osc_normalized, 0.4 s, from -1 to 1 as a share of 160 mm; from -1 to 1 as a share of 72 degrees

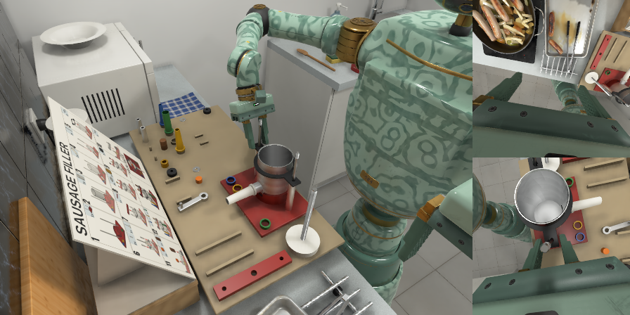R 375 -210 195, 2 42 -91, 100 3 4, 33. L 476 324 412, 0 0 -100, 0 -100 0, 110. Base. Camera 741 335 730, -35 -65 -67, -88 48 -1

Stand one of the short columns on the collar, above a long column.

[0.002, -0.018, 0.023, 0.000, 0.000, -0.004, 0.27, 0.000, 0.000, 0.000, 0.000, 0.000, 0.000, -1.00, 0.000, 0.000, 0.000]
